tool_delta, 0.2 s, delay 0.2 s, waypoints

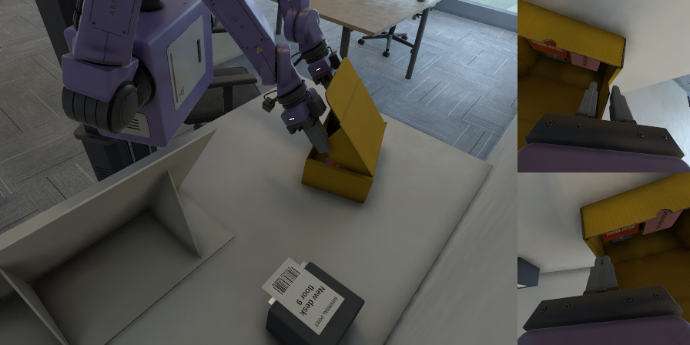R 171 476 581, 58 78 -24, 45 -7 89, 2. L 240 469 775, 58 78 -25, 31 8 95, 26. Base. Camera 596, 4 70 71, 100 -5 0

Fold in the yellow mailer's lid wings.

R500501500501501500498 L500553474499501500500 B500500500
